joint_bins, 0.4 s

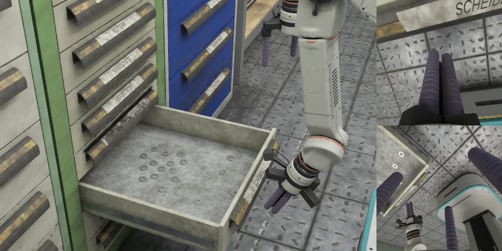R joints 145 -2 5 111 8 -39 17, 554 -197 287, 0 0 -100, 0 -100 0, 116. L joints 112 -11 8 123 3 42 -12, 477 155 51, 42 0 -91, 0 -100 0, 8. Torso joints 389. Camera 280 1144 923, 34 -77 -54, -92 -40 0

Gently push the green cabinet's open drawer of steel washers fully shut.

128 128 128 128 128 128 128 255 129 129 127 122 131 120 128 0 128
